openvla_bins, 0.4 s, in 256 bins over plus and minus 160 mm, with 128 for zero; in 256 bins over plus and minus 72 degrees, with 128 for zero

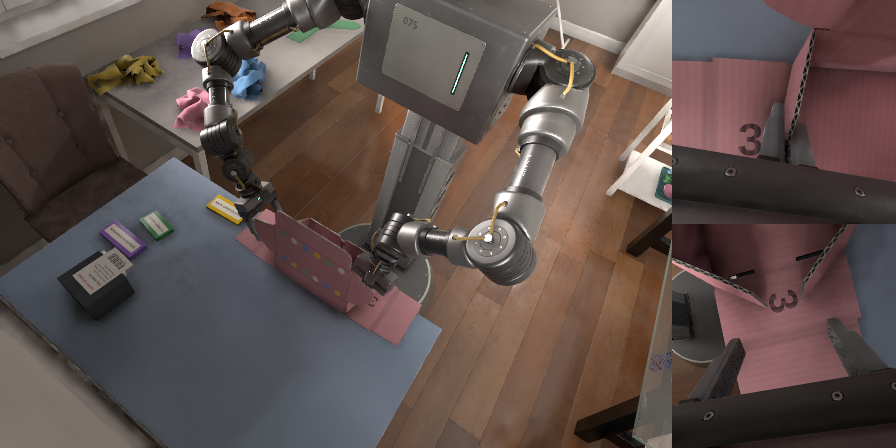R -189 8 1204, 32 78 54, -58 61 -54, 84. L 62 198 1116, -38 77 51, -72 -60 35, 2. Base. Camera 1016, 10 -60 -79

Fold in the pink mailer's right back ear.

136 141 126 128 127 127 143 128 128 128 128 128 128 2 128 128 128
